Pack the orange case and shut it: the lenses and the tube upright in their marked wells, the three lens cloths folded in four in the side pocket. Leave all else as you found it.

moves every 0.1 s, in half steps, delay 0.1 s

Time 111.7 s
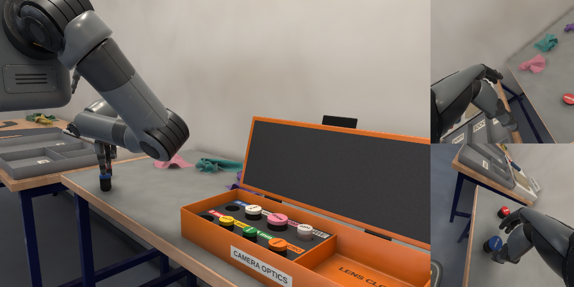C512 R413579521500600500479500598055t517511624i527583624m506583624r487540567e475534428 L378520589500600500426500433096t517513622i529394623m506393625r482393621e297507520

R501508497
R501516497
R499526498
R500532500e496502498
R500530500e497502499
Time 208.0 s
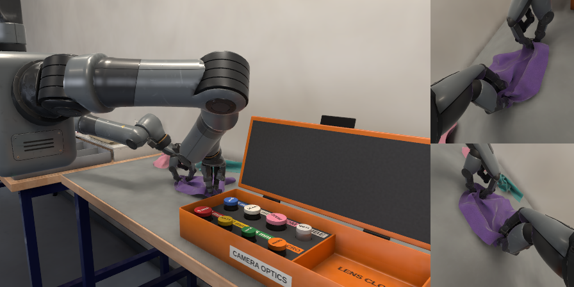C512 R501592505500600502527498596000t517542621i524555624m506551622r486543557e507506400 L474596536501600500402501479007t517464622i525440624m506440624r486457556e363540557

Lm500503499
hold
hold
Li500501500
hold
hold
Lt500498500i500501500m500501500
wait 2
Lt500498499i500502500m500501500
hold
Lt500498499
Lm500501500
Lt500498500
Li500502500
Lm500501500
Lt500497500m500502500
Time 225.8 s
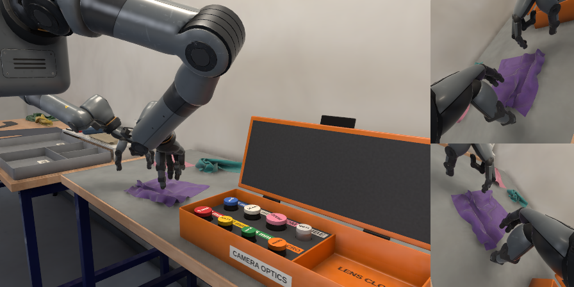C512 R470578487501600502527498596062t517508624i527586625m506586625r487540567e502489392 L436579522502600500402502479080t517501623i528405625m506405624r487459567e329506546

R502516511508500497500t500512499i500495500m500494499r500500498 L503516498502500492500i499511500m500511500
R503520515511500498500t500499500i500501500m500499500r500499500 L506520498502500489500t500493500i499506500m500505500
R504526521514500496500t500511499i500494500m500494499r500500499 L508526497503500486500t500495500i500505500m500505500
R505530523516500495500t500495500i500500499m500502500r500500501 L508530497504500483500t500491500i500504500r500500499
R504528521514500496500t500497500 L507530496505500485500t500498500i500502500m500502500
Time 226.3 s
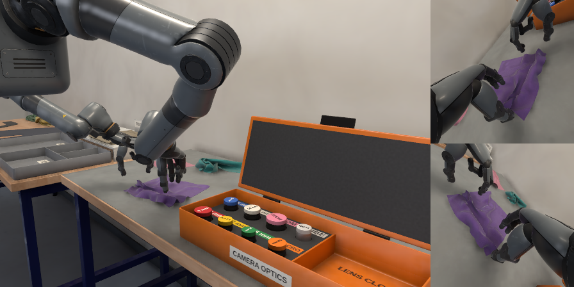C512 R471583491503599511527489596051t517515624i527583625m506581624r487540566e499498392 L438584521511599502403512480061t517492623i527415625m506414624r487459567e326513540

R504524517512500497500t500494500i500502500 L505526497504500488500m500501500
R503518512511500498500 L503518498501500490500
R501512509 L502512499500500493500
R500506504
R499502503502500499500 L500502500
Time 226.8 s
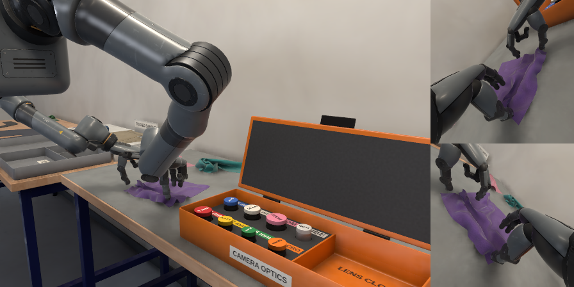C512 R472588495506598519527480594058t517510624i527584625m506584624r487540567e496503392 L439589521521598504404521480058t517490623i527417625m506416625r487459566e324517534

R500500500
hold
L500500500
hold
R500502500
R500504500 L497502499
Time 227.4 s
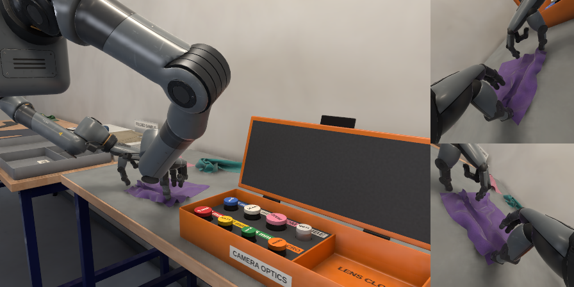C512 R472588495506598520527479594058t517510624i527584625m506584624r487540567e496504391 L439589521521598504404521480058t517490623i527417625m506416625r487459566e324518534

R500508500 L496508498
R500510500 L497514499
R500512500e499504506 L500514500
R500514500e499504506 L500514500
R501514502 L500514500
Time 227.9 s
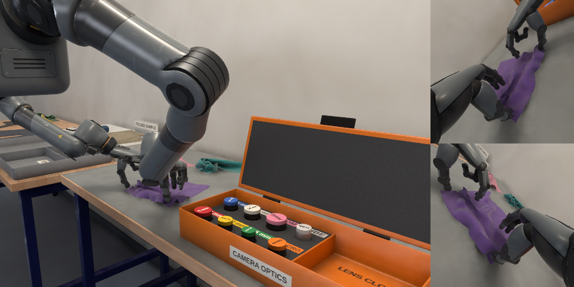C512 R472591495506598520527479594058t517510624i527584625m506584624r487540567e495505392 L439592520521598504404521480058t517490623i527417625m506416625r487459566e324519532

R500510500 L500512500
R498504501
L498504501
Lr500500501
Lt501501501
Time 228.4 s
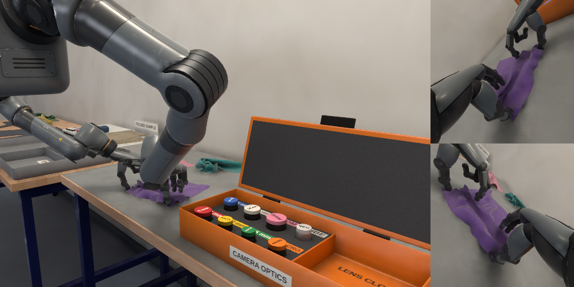C512 R472592495506598520527480594058t516510624i527584625m506584624r487540567e495506392 L439594521521598504404521480058t517490623i527417625m506416625r487460567e324520532

L500504500
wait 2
Rt501499500 L498504501
Rt502499500
hold
L500504500
R500502500 Lt500502500
R499502498 L499504498
R500502496 L496504498
R498502494 L494504494
R497502492 L489504490t501503500e492500495
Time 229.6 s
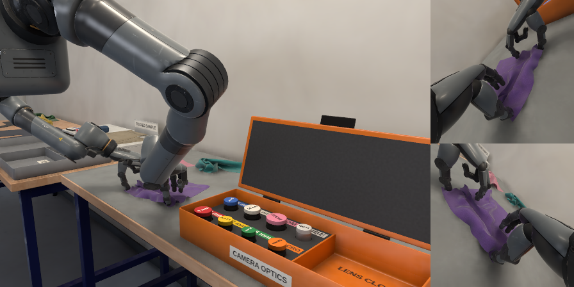C512 R472593495506598520527480594057t517511623i527584625m506584624r487540567e495506392 L438594520520598504404521480057t516489624i527417625m506416625r487459567e324520532

R495502489 L487504487e491500494
R496502486t501497500 L483502485t502505500e486500490
R495502484 L482502483e484500486
R495502484t500496500 L484504482t502506499e486500485
R496502483 L484504482e487500487
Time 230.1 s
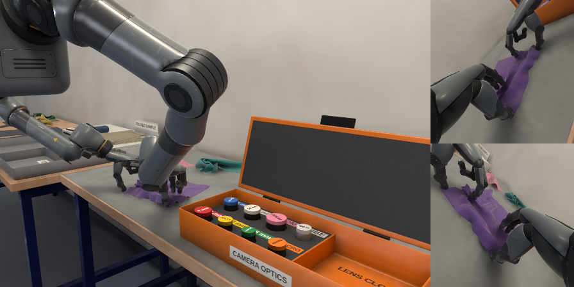C512 R471593493506598520527479594056t518512623i527584625m506584624r487540567e495506390 L435593517521598504404521480057t517489624i527417625m506416625r487459567e321519531

R496502483t499495500 L482504483
R496502486 L483502485
R496502486t499495500 L487502487
R497502488t499494500 L490502488t500504501
L492502491
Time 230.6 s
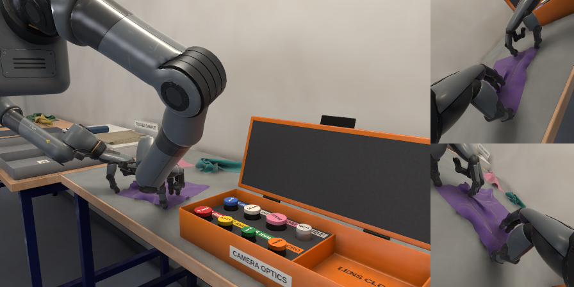C512 R470593489506598520527479594057t517511623i527584625m506584624r487540567e494505387 L432594514521598504404521480059t518491623i527417625m506416625r487459567e318519528

R500502496 L494504494
Rt499494500
L498504497t500504500
hold
Lt500505500
R500504496t499495500 L496504498
L493504497
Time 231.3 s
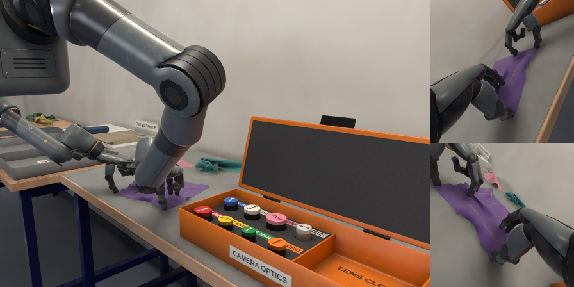C512 R470592488506598520527479594058t517510624i527584625m506584624r487540567e494505386 L431593513521598504404521480057t517490624i527417625m506416625r487459567e317519527

R498504494 L492504495
R499502491 L490504495
R498502489 L487504494
R497504488 L483504492t500506500
R497504488 L481504493
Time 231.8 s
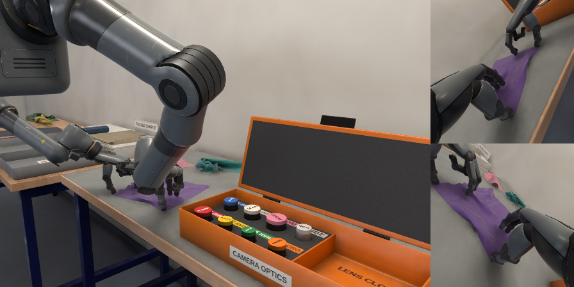C512 R470592486506598520527479594058t516509624i527584625m506584624r487540567e493504385 L428593512521598504404521480057t517490624i527417625m506416625r487459567e315518526

R497504488 L484504494
R498504489 L488504496
R499504491 L491504497
L492504498t500507500
hold
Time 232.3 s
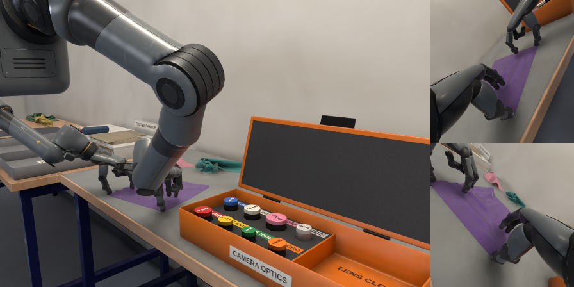C512 R469592485506598520527479594057t517510624i527584625m506584624r487540567e493504384 L426593511521598504404521480057t517489624i527417625m506416625r487459567e313517525

hold
Rt500493500
hold
R500500496t500487499i501506500m500506500 L497500499t500514499i501494500m500495500
R501494497t499482498i501508500m500508500 L497492499t500519498i501491500m500492500
R500484500t499484498m500507500 L498482501t499518498
R502474503t500495500 L502470503500498500500t499505499
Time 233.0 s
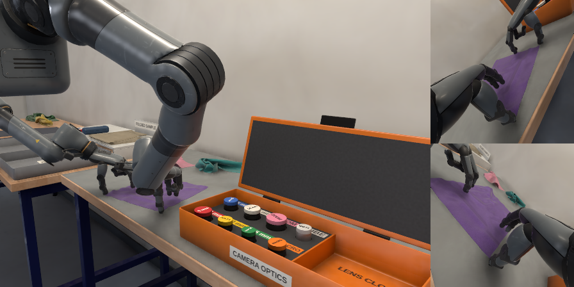C512 R469591484506598520527479594080t516495622i528591625m506591624r487540567e493503383 L426592511520598504404521480081t517506623i528409625m506409625r487459567e313516525

R507466507498502501500t501505501e515476505 L506462510499494503500t500495501
R513462513497504502500t501508501i500501500e520470513 L512460523499488506500t500492501
R517462520492506503500 L517462534497482509500t500494501
R523466525488508503500t500503500 L519466540495478510500e526492533
R526468529486508504500 L519468540496476512500
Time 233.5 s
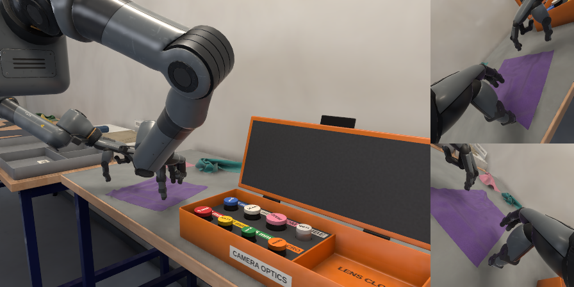C512 R473582488505599514531485594075t517501623i528592625m506592624r487540567e498496387 L429582517514599504407515467076t517500623i528408625m506408625r487459567e316513532

R526470529486508504500 L519468540494476513500
R522472526488508503500 L517470537496478512500
R518476521489508505500 L515474531497480509500
R516480518491506504500 L513478525497484507500
R513486513494504502500 L510484520497490507500
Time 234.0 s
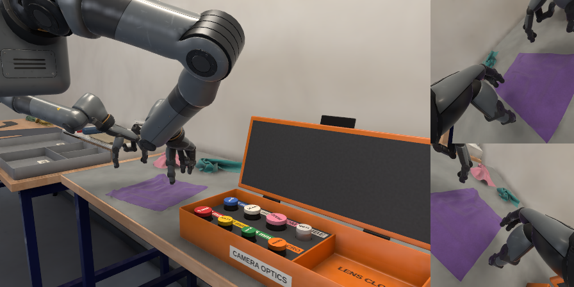C512 R478575494501600503538497593075t517501623i528592625m506592624r487540567e503490395 L433575527504600501414504450075t517500624i528408625m506408625r487459567e323514537

R507492507 L506492513499494506500
R502496503 L502496506
R500498500500500500500
hold
L499500498
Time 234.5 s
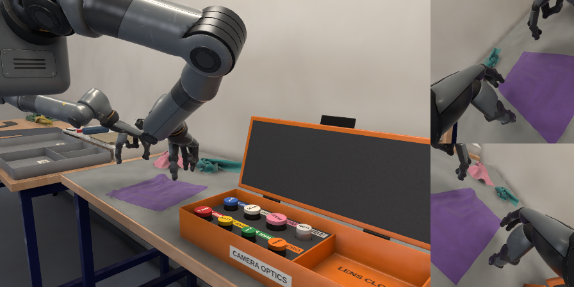C512 R479574495501600502539498592075t517501623i528592625m506592624r487540567e503489396 L433573528501600501415502447075t517500624i528408625m506408625r487459567e325514538

R499504503 L500504500500498500500
R498510508500502500500 L504512502500494500500
R496518512 L508520505500492500500
R495526515500502500500 L510528505500488500500
R491534520500504500500 L512536507500484500500
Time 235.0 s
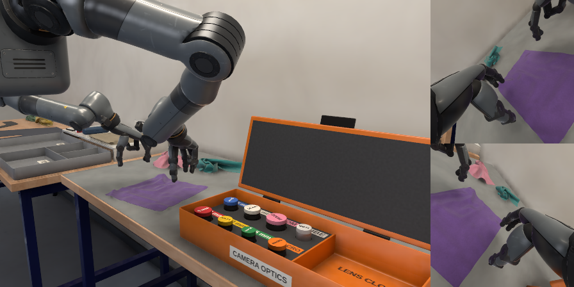C512 R479577497501600501540498592075t517501623i528592625m506592624r487540567e503492399 L435577529501600501418501442075t517500624i528408625m506408625r487459567e327517536

R490540525500506500500e492532536 L515544509500482500500e522528483
R491540527 L515546509500482500500
R493536523500504500500 L514538510500484500500
R494530516 L510530508500486500500
R496520512500502500500 L508522505500490500500
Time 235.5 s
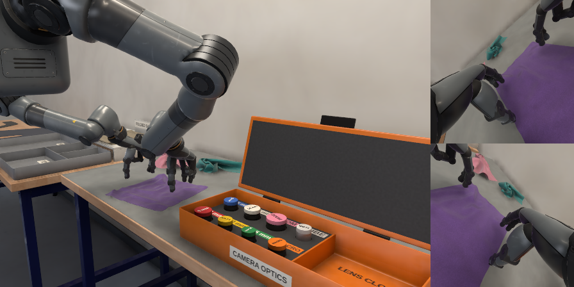C512 R477587504500600501543499590075t517501623i528592625m506592624r487540567e500500407 L438588531501600501428501431075t517500624i528408625m506408625r487459567e332524531

R495512508 L506514501500494500500
hold
hold
L498500501
hold
R500502500 L499502498
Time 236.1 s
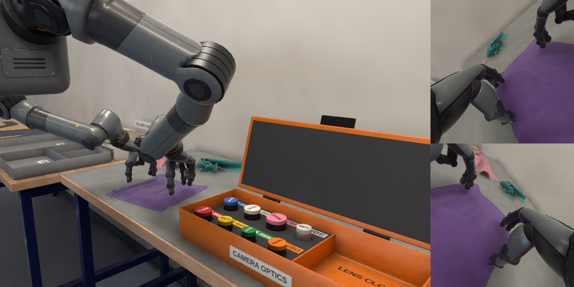C512 R476589505500600501544499590075t517501623i528592625m506592624r487540567e500502408 L439590532501600501430501429075t517500624i528408625m506408625r487459567e333526530

R500506500 L500506500
R500510500 L500510500
R500514500 L500514500
R500516500 L500518500
R500518500 L500520500
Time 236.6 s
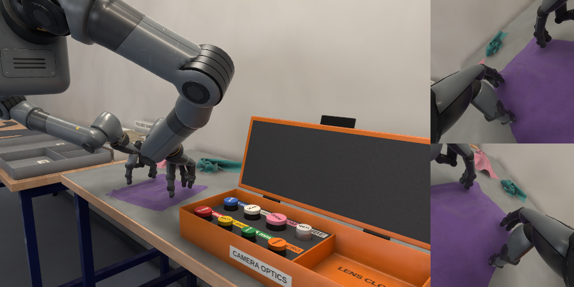C512 R476592505500600501544499590075t517501623i528592625m506592624r487540567e499504408 L439593532501600501430501429075t517500624i528408625m506408625r487459567e334527530

R500516500 L499516498
R500512500 L499512498
R500508500 L500508500
hold
hold
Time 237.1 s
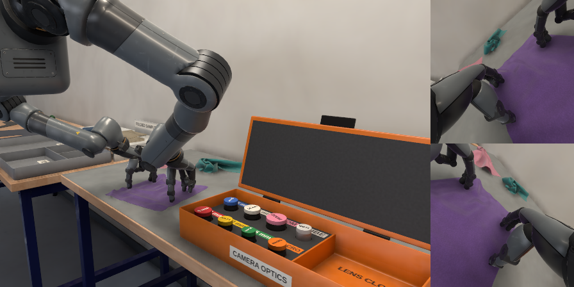C512 R476595505500600501544499590075t517501623i528592625m506592624r487540567e498505408 L439596532501600501430501429075t516500623i528408625m506408625r487459567e334527529

R500502500 L500502500t500499500
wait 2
Rt500506500i500496500m500495500 Lt500494500i499506500m500505500
hold
Rt500506500i500496500 Lm500505500
Rt500506500i500496500m500495500 Lt501494500i499505500m500505500
Rt500506500i500496500m500495500 Lt501494500i499505500m500505500
